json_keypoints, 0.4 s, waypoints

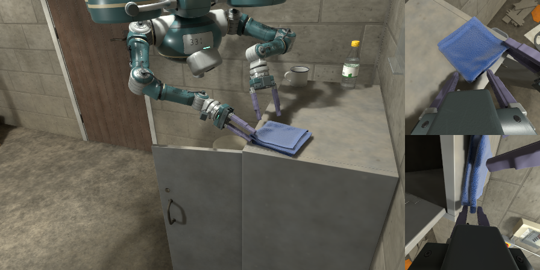R 473 40 937, 82 47 -34, 22 29 93, 22. L 408 152 958, 50 -3 -86, -6 -100 0, 68. Camera 1237 -397 1435, -82 29 -49, 36 93 -7
{"right": {"points": [375.2, -16.0, 977.8, 468.5, 33.9, 917.5, 477.9, 46.1, 956.8]}, "left": {"points": [347.3, 156.0, 1061.6, 404.8, 107.9, 958.0, 410.5, 196.1, 957.8]}}

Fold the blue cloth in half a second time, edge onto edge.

{"right": {"points": [380.8, -43.0, 993.3, 468.8, 4.8, 923.2, 481.8, 19.6, 965.0]}}
